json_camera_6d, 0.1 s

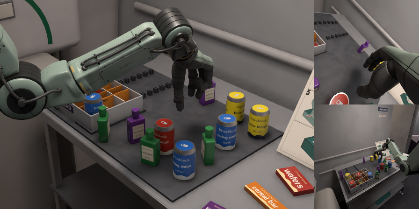R 81 -18 1171, 0 87 49, 52 -42 74, 60, tips 20 17 149, 31 96 150, 8 96 150, -13 49 80. Camera 1556, -1 -87 -49
{"arm": {"position": [0.081, -0.018, 1.171], "rotation": [-0.852, -0.258, 0.456, 0.524, -0.415, 0.743], "gripper": 0.060, "thumb": [0.020, 0.017, 0.149], "index": [0.031, 0.096, 0.150], "middle": [0.008, 0.096, 0.150], "ring": [-0.013, 0.049, 0.080]}}

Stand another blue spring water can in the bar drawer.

{"arm": {"position": [0.132, -0.007, 1.158], "rotation": [-0.852, -0.251, 0.460, 0.524, -0.413, 0.745], "gripper": 0.060, "thumb": [0.020, 0.017, 0.149], "index": [0.031, 0.095, 0.150], "middle": [0.008, 0.096, 0.150], "ring": [-0.013, 0.049, 0.080]}}
